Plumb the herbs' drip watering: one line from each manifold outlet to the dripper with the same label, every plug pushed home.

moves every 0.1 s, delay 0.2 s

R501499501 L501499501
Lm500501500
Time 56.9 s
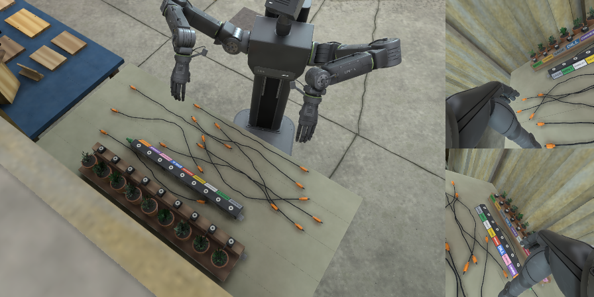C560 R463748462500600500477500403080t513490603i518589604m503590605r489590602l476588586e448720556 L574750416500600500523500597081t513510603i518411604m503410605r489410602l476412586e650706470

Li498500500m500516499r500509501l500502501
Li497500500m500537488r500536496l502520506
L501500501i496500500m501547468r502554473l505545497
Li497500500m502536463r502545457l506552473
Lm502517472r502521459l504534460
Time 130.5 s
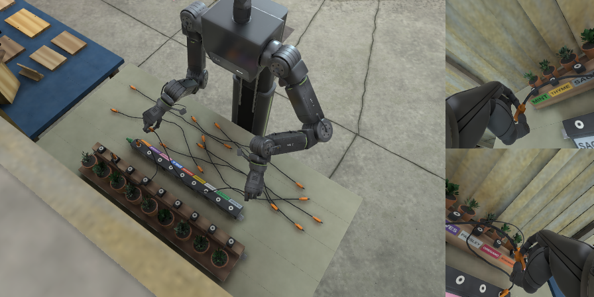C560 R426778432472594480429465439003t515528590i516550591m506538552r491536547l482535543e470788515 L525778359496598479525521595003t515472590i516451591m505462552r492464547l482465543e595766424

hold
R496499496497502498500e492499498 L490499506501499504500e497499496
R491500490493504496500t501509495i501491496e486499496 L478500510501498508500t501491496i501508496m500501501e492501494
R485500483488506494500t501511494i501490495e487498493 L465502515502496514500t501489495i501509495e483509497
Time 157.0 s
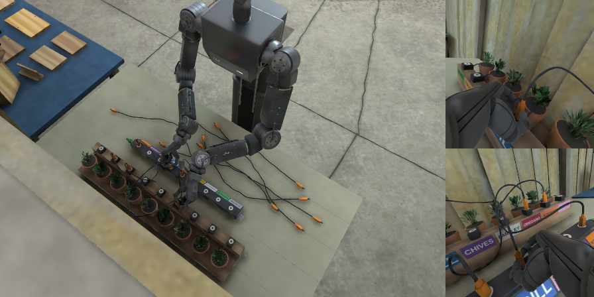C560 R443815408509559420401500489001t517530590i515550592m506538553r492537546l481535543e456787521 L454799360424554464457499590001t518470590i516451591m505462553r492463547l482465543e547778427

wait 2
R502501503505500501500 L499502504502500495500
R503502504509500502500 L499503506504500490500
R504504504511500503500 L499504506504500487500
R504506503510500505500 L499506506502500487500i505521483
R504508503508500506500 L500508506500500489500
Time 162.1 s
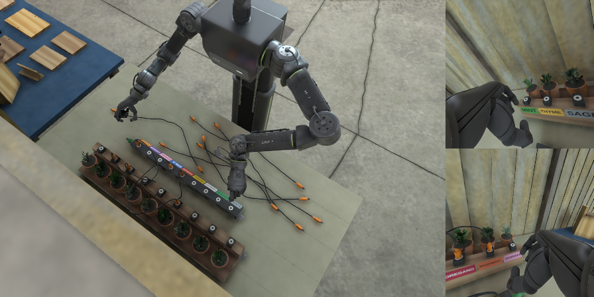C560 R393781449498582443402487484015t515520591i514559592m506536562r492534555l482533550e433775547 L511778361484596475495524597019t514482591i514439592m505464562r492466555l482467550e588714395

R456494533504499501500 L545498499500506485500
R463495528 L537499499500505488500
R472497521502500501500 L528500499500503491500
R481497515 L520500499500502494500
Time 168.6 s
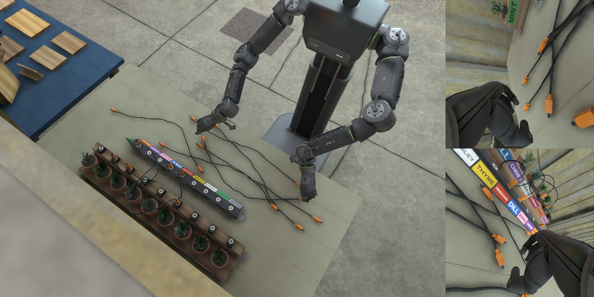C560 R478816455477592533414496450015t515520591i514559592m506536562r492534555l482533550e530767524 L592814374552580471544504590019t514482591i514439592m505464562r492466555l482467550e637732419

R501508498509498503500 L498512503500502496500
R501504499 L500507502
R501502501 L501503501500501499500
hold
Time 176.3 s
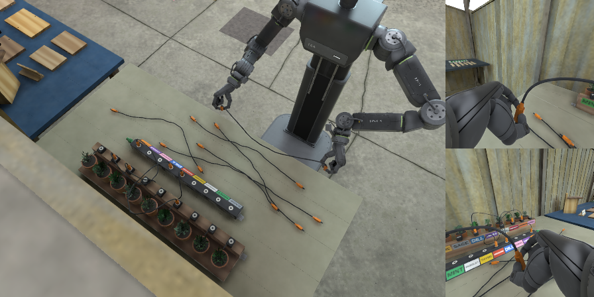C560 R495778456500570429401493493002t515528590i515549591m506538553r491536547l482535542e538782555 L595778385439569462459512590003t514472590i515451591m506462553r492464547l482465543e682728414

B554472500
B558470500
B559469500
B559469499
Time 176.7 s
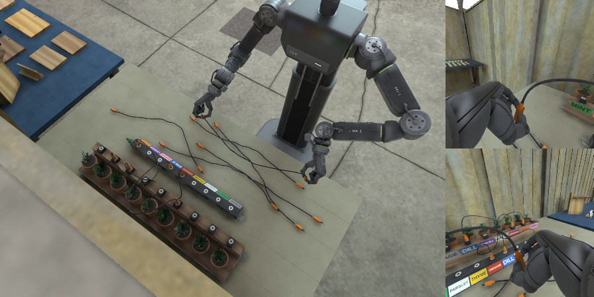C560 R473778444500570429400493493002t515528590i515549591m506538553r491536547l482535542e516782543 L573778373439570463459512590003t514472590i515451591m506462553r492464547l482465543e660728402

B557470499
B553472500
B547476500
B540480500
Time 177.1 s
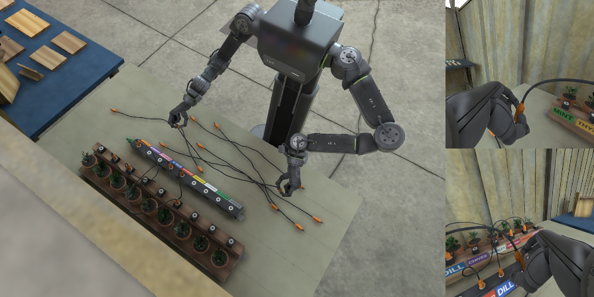C560 R448779432500570429400493493002t515528590i515549591m506538553r491536547l482535542e492782532 L548779361439570463459512590003t514472590i515451591m506462553r492464547l482465543e636728390

R503498502 B532484500
B522488500
B512493500
Rt500506497i501494497
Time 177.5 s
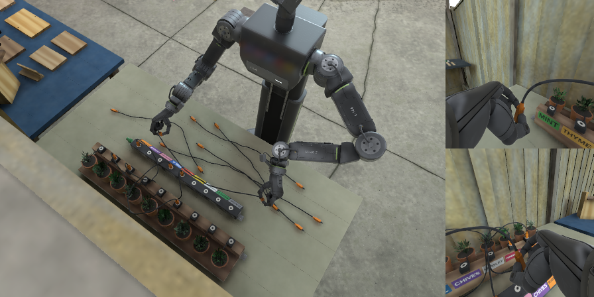C560 R434779425500570429400493493002t515528590i515549591m506538553r491536547l482535542e478782525 L534779353439570463459512590003t514472590i515451591m506462553r492464547l482465543e622728383

hold
hold
hold
hold
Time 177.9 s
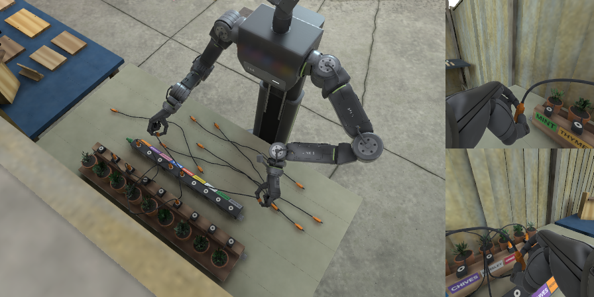C560 R434778425500570429400493493002t514528590i515549591m506538553r491536547l482535542e477782524 L534778354439569462459512590003t514472590i515451591m506462553r492464547l482465543e621728383

hold
hold
hold
hold
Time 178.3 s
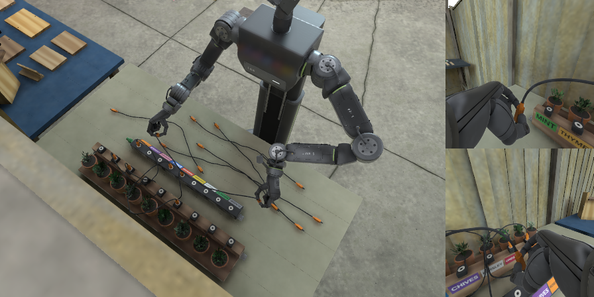C560 R434778425500570429400493493002t514528590i515549591m506538553r491536547l482535542e477782524 L533778353439570463459512590003t514472590i515451591m506462553r492464547l482465543e621728383

L501499501
hold
hold
hold
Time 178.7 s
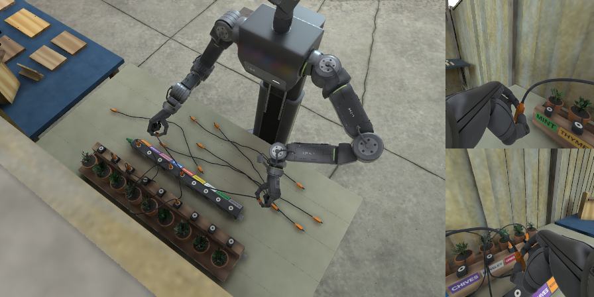C560 R434778425500570429400493493002t514528590i515549591m506538553r491536547l482535542e477782524 L534778353439570463459512590003t514472590i515451591m506462553r492464547l482465543e621728383

Le503510504
Le506520508
Le509528512
Le508529513
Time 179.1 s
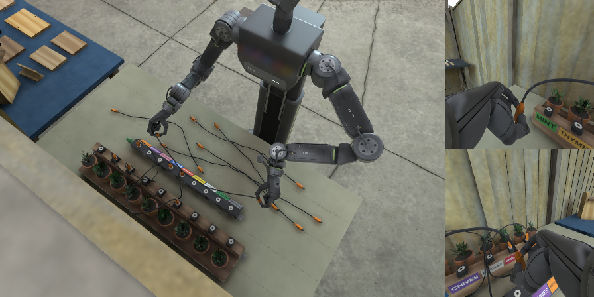C560 R434778425500570429400493493002t514528590i515549591m506538553r491536547l482535542e477782524 L534778353439570463459512590003t514472590i515451591m506462553r492464547l482465543e622731384

Le507531515
Le506531516
Le505532518
Le503533519
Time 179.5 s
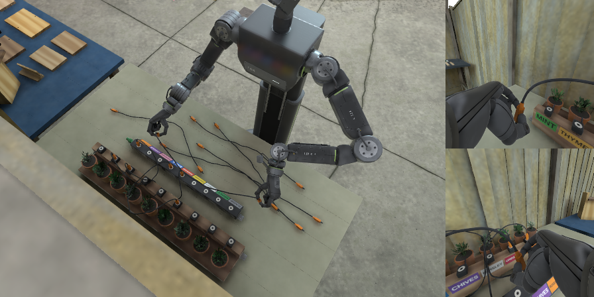C560 R434778425500570429400493493002t514528590i515549591m506538553r491536547l482535542e477782524 L534778353439570463459512590003t514472590i515451591m506462553r492464547l482465543e625741389

Le502531519
hold
hold
hold
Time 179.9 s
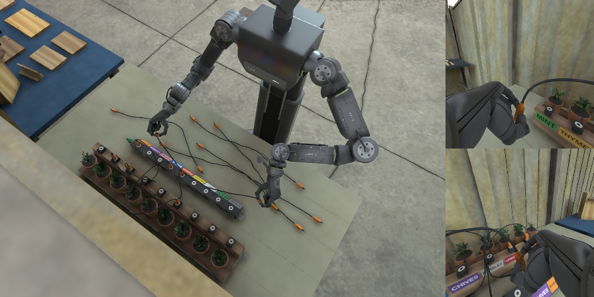C560 R434778425500570429400493493002t514528590i515549591m506538553r491536547l482535542e477782524 L534778353439570463459512590003t514472590i515451591m506462553r492464547l482465543e626750395

hold
hold
Re484491507
Re469482514
Re457472518
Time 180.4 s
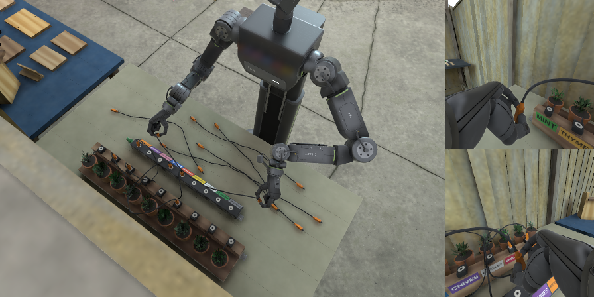C560 R434778425500570429400493493002t514528590i515549591m506538553r491536547l482535542e476781524 L534778353439570463459512590003t514472590i515451591m506462553r492464547l482465543e626751395

Re455468517
Rt501507497e456465514
Rt501509496i502492495e466470510
Rt501510495i502490494
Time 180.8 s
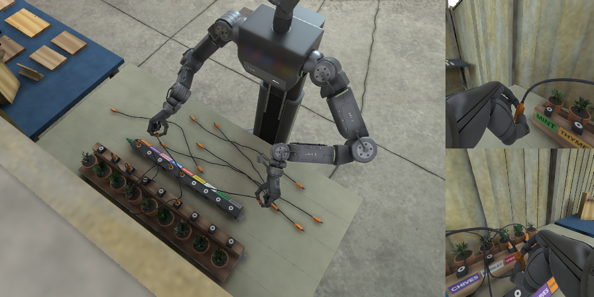C560 R434778425500570428400493494002t514528590i515549591m506538553r491536547l482535542e462772530 L534778353439570463459512590003t514472590i515451591m506462553r492464547l482465543e626751395

Ri502491495
Rt501506498i501494498
Ri501494497
hold
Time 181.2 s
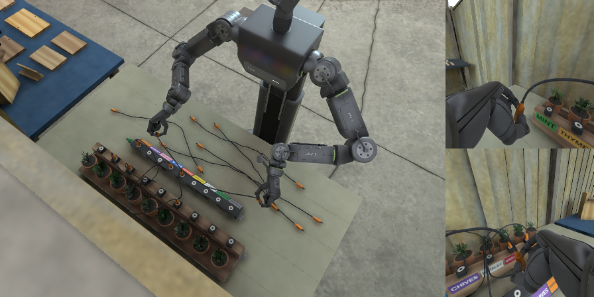C560 R434778425500570429400493493002t514528590i516549591m506538553r491536547l482535542e457767532 L534778353439570463459512590003t514472590i515451591m506462553r492464547l482465543e626751395

hold
hold
hold
R507501491499500500500t502508496 L493500493499500501500t501492496i501506498
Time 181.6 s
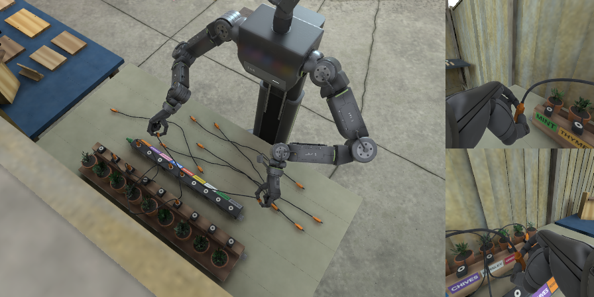C560 R434778425500570429400493493003t514528591i515549591m506538553r491536547l482535542e457767532 L534778353439570463459512590003t514472590i515451591m506462553r492464547l482465543e626751395

R514502480497501500500t502511495i502491495l500500501 L484500484498500502500t501489494i502509496
R524507466495501501500t502511494i502490494 L471500472497500504500
R531513458493502501500t502512494e525526461 L463500465497501506500t502487493i502511495
R538519457491502501500i502489494e532527462 L457501462496501507500t502485492i501512494
R542523460490502501500e537526466 L454501463495501507500t503483490i502514492
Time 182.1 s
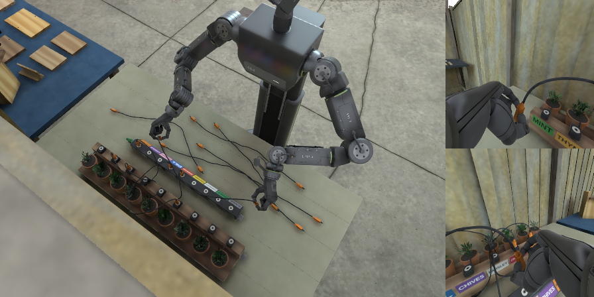C560 R438780417499567426400492494002t514528590i515549591m506538553r491536547l481535543e462774522 L527778347437567461459513590003t514472590i516451591m506462553r492464547l482465543e619754393

R545527465490502501500t502513493i503487492e541524471 L451502467495501507500t504481488i501516490
R545530468490502501500t502512494i503488493l500500499e543521474 L449503473495501508500t505480487i501518488
R544535470490502501500t502511495i502489494e543518477 L447508486495500508500t505478485i504520486
R541538471490501501500t502513493i503487492e541515478 L448513500495500507500
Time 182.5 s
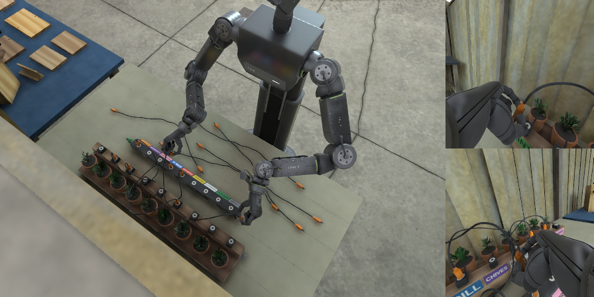C560 R452788403496559419400491498002t514529590i515549591m506538553r491536547l481535543e475782512 L511779334431560459459514590002t514471590i515451591m506462553r492464547l482465543e603758392

R534539476493501501500t502516492i503485491e535510480 L456521510496500505500
R527536481495501501500t503518490i503483489e528506482 L468527514497501504500
R518531487t503520488i504482487 L480528511
R512526490t503519489 L488526508t503480487i504519487
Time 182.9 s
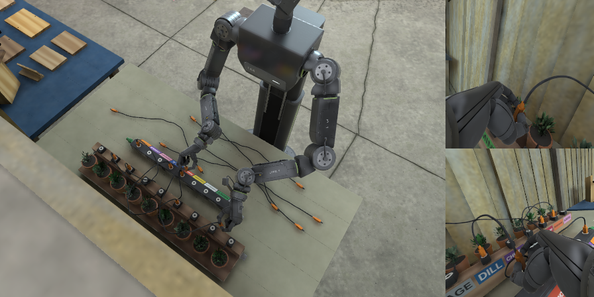C560 R465800393494551414401489501001t514529590i516548591m506538553r491536547l481535542e488786505 L494784333427553456458515589001t514471590i516451591m506462553r492464547l482465543e588763395

R506519494t502514493i503486491m500501499r500501499 L493519504t503484491i503515491m500499499r499499499l500499499
R503513497t501510495i502489493 L496513502t502489494i502511494
R501507500 Lt502490495i502510495
L500503501
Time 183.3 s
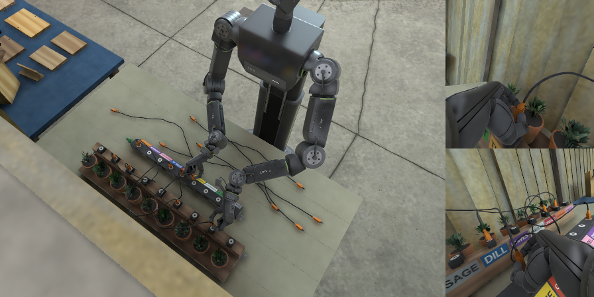C560 R469809389493549413401489501002t515529590i516549592m506538552r491536547l481535542e492786502 L490793335426551457458515589002t514471590i515451591m506462552r491464546l482465542e583765398

hold
hold
Rt505510495
hold
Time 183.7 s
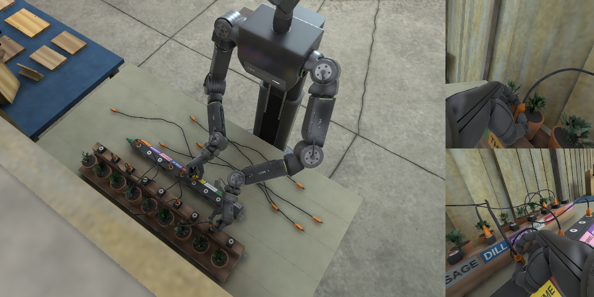C560 R469811389493549413401489501001t512529590i522547591m506538552r491537546l481535542e492787502 L490794335426551456458516589003t515472590i516451592m506462552r491464546l481464542e583766398

hold
hold
R500499501t505511495i496490494m500499501
hold
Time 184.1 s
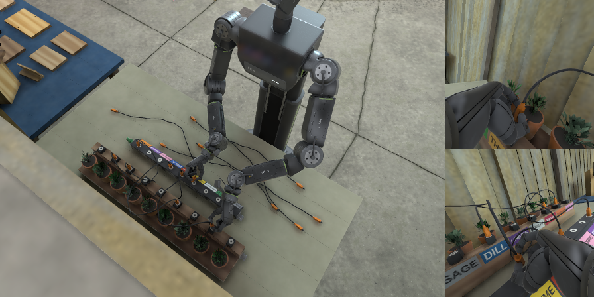C560 R469811389493549413401489501001t513529590i522547591m506538552r491537546l481535542e492787502 L490794335426551456458515589003t515472590i516451592m506462552r491464546l481464542e583766398

hold
Rt504511494i501490494
R500499501
hold
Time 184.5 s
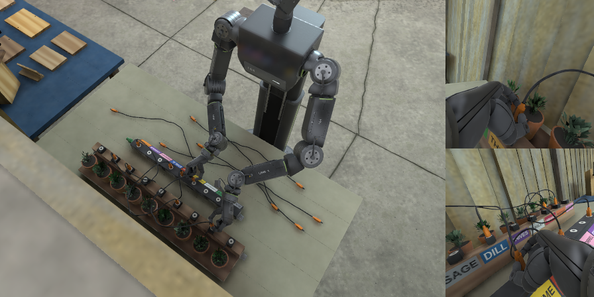C560 R469810389493549413401489501002t517528591i515548591m506538553r491537546l481535542e492786502 L490794335426551456458515589003t515472590i516451592m506462552r491464546l481464542e583766398

hold
hold
hold
Rt499511495
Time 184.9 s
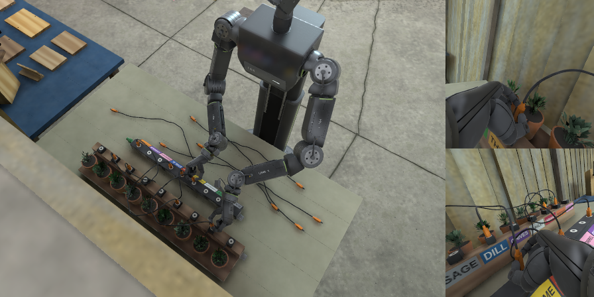C560 R469810389493549413401489501002t518528590i515548591m506538553r491537546l481535542e492786502 L490794335426551456458515589003t515472590i516451592m506462552r491464546l481464542e583766398

hold
hold
hold
hold
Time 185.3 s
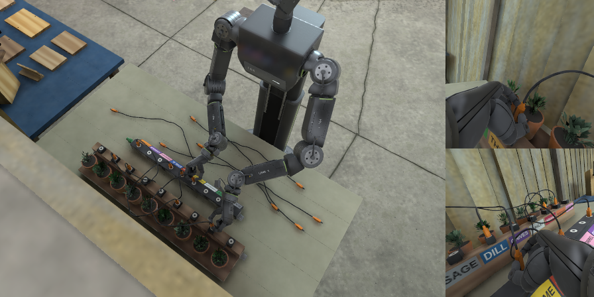C560 R469810389493549413401489501002t517528591i515548591m506538553r491537546l481535542e492786502 L490794335426551456458515589003t515472590i516451592m506462552r491464546l481464542e583766398

hold
R500502501502500503500 L500501501502500503500
R500504501504500507500 L500504501504500506500
R500506501504500507500 L501505501504500507500
R501505501503500506500 L501505501503500505500
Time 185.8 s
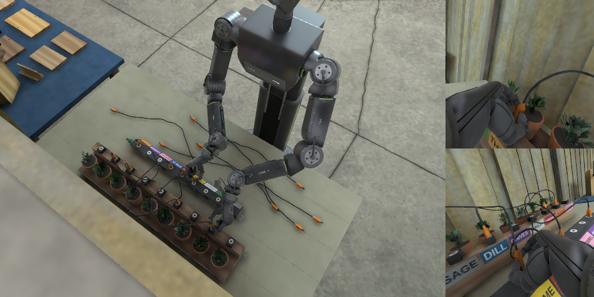C560 R469811389493550414401487501002t517528591i515548591m506538553r491537546l481535542e492786501 L489794335425550457458514590003t515472590i516451592m506462552r491464546l481464542e583766399

R501506501 L501505501
R501505501 L500505501
R500506501 L500505501
R500505500 L500505501
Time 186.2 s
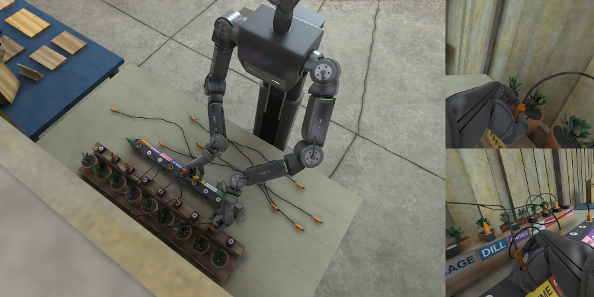C560 R469813389489552416402481501002t517528591i515548591m506538553r491537546l481535542e492786500 L490797335422548459457508590003t515472590i516451592m506462552r491464546l481464542e583767400

R500506500t499513494i502489494 L500505501
R500506500t500515492i503487492 L500506500t502487493i501512493m500501501r500500501l500501501
R500505500t500517490i503484490 Lt503484491i502514491
Rt501519489i502483488 Lt503482490i502516490
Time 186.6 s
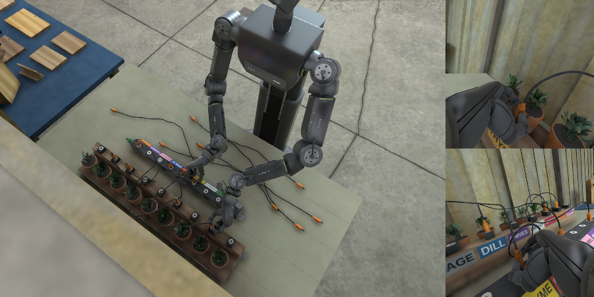C560 R469815389489552415402481501002t517529590i517548591m506538553r491537546l481535542e493786500 L489798335422547459457508590003t515472590i516451591m506462552r491464546l481464542e582767400

Rt501520487i504481486 Lt502480488i501517488
Rt501522485i505479484 L500502501t503479487i504519487
Rt501522486 Lt503478486i505520486
hold
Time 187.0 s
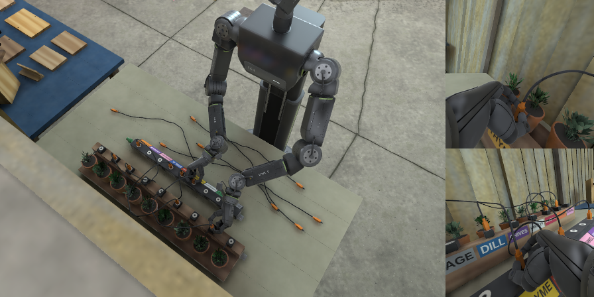C560 R469815389489552416402481501001t517529590i516549591m506538553r491537546l481535542e493786500 L489798335422547459457508590001t516471590i516451591m506462553r491464547l481465543e582767400

R500502501502500500500 Li505520485
R501502501507500500500 L500503503499500500500
R501503502510500500500 L500504503498500500500
R501505502511500501500 L500506503497500499500
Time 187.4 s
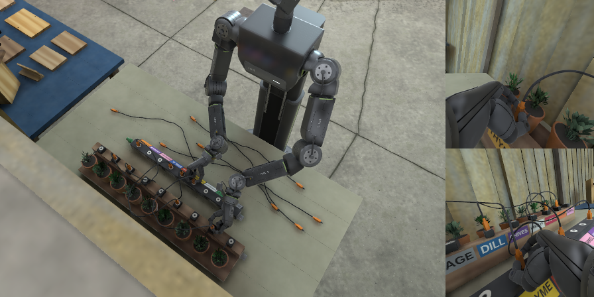C560 R469815389489553416402481501001t517530590i515549591m506538553r491537546l481535542e493786499 L489799335422547459457509590001t516470590i515451591m506463553r491464547l481465543e582767400

R501508502510500503500 L500508503496500498500
R500510502508501505500 L500510503495500497500e495501502
R500511502506501505500 L499512503495500497500t500480487e494501502
R500511502504501505500 L499513502496500497500
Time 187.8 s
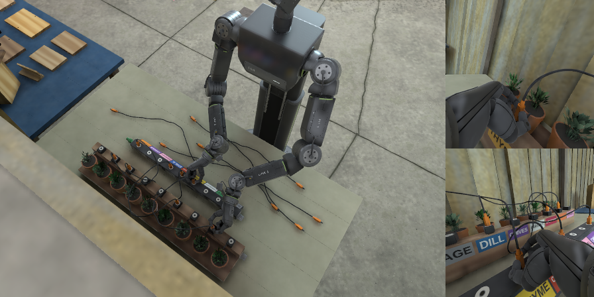C560 R469816389488562423402479498001t518530590i515549591m506538553r491537546l481535542e493786498 L490799335423547457457513590000t518470589i515451591m506462553r491464547l481465543e581768401

R500511502504500504500 L499512502497500498500
R500512502504500503500 L500512502497500498500
R500512501504500502500 L500513502
L500512501
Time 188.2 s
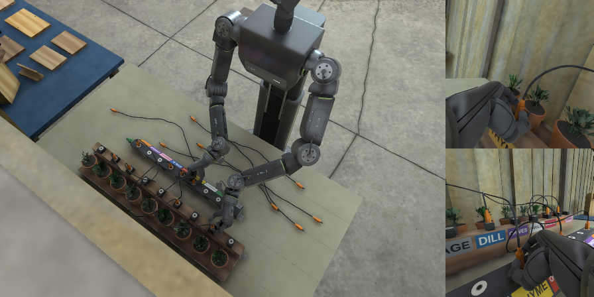C560 R469817389483565426404473498000t519531589i515549591m506538553r491537546l481535542e493786496 L490800335424546454458519589000t518469589i515451591m506463553r491464547l481465543e580767401

hold
hold
R499507501e497500500 L500507501
R499504501t499515491i504482489 L500503501t499485491i504517489
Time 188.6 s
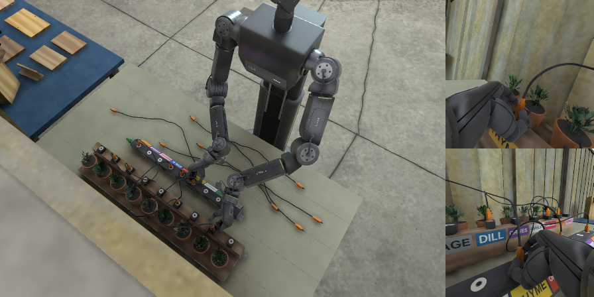C560 R469818390482566427404471497000t521532589i515550591m506538553r491537546l481535542e494786496 L489801336424546453458521588000t520468589i515450591m506463553r491464547l481465543e579768401

R499501501t499505497i501493497 L500501501t499495497i501507497
R500499501t500499500i500500501 L500499501t500501500i501500500
R500499501t500499500i500501500 L501498501t500501500i500499500
R500499501t500499500i500502500 Lt500502500i500499500
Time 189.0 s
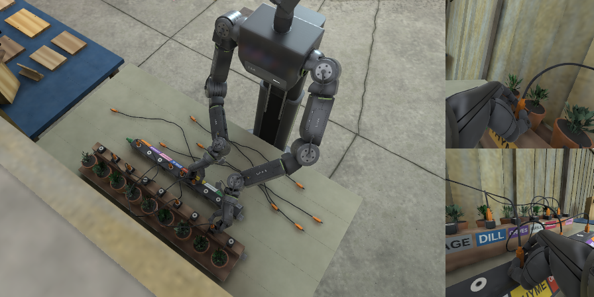C560 R469818390482567428404471497000t521531589i515550592m506538553r491537546l481535542e493786496 L489801336425546454458520589000t519469589i515450591m506462553r491464547l481465543e580768401

R500498501t500498500i500502499 Lt500502500i499498500
R500497502t499494501i500505500m500500501r500499501l500500501 L501497502t499506501i499495500m500500501r500501501l500500501
R501493504t496490502i499507500m500499505r500497503l500500503 L503494503t497509501i499492499m500501505r500500503l501501503
R502487507t494491502i499505500m500500505r500499503l501497504 L505488505t495508502i499495500m500500505r500501504
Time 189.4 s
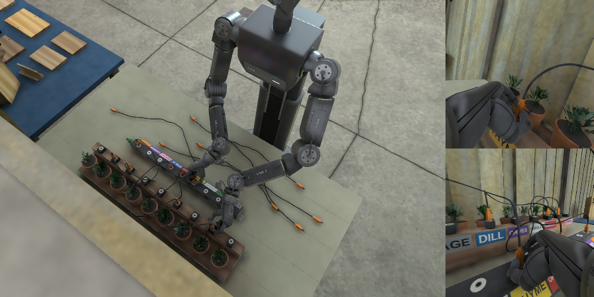C560 R469818390482567428404472497004t521529589i515553592m506538553r491537546l481535542e493786497 L490801336425547454458520589004t520472589i515447592m506463553r491464547l481465543e581768401

R502476509t495495501m500500505r500499506l501499503 L507480506t496504501m500500505r501503504l501501504
R502466510m500500505r500499505l501498504 L509472506m500500505r500502504
R499455510501499501500r500500503e491499507 L513464505499501498500t499500500r500501504l500500502e520491488
R494448511503498503500r500500502l500499503e485497506 L518460505499502495500m500500503l500500501e526487485
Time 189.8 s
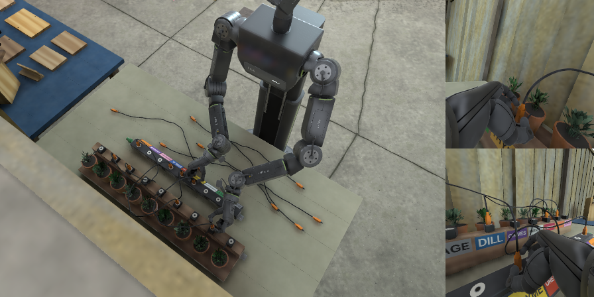C560 R469812392483567428404472497015t515520591i514559592m506537558r492535551l482534546e492786500 L491796337425547454458520589015t515480591i514441592m506463558r492466552l482467547e585768400

R485449516507494506500m500500501r500500502e474495510 L526464506498505489500l500500501e534483483
R478456522511491508500e466492516 L533472508497507485500r500500501l500500501e541481484
R472465528513489510500e460489522 L538480508496509481500
R470473530514489511500l501500501e458486525 L539485509496509480500
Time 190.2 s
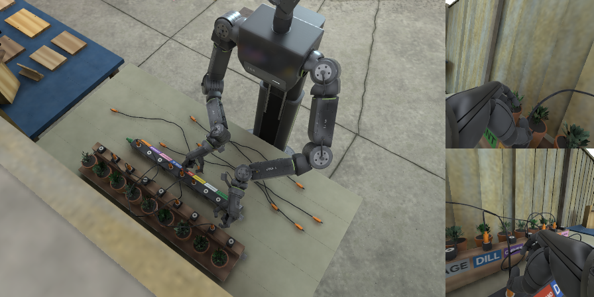C560 R467796396483570431405468492015t515520591i514559592m506537562r492534555l482532549e485785503 L498784338427552455463524589015t515480590i514441592m506463562r491466555l482467549e596763395

R469479531514488512500e458483527 L538490508496509479500l501500501
R469483531514488511500e458480528 L537492508497509479500
R470485530514488511500e459477529 L536494507497510479500
R470487530514489511500e461473529 L536495508497510479500l500501500
